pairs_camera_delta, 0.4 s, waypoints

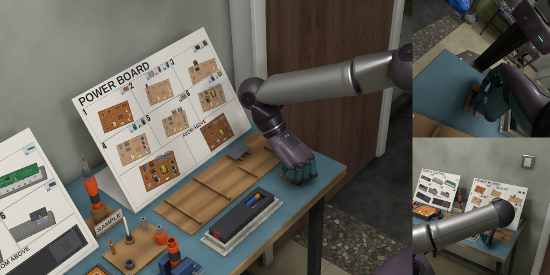R 219 99 1314, 9 79 60, 71 37 -59, 1, tips 18 34 106, 19 56 108, 7 44 70, -10 40 62, -21 40 56. Camera 903, -9 -79 -60

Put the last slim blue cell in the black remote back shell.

position x=-1 y=-18 z=-13 rotation rx=-0.1 ry=-0.1 rz=-0.7 grip=-1 thumb thumb_x=+0 thumb_y=+1 thumb_z=+0 index index_x=+1 index_y=-3 index_z=-1 middle middle_x=+0 middle_y=+0 middle_z=-1 ring ring_x=+0 ring_y=+0 ring_z=+0 little little_x=+0 little_y=+1 little_z=-1
